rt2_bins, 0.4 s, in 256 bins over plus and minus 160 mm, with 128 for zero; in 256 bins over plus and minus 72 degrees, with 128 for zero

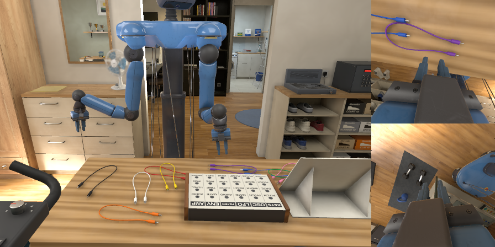R 106 -579 898, -8 -12 -99, -62 78 -5, 24. L 389 276 885, 6 14 -99, -11 -98 -14, 28. Base. Camera 1528 63 1469, -94 1 -35, 1 100 1

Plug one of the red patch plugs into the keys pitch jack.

0 128 128 128 128 128 128 190 128 128 128 128 128 128 180 130 126 126
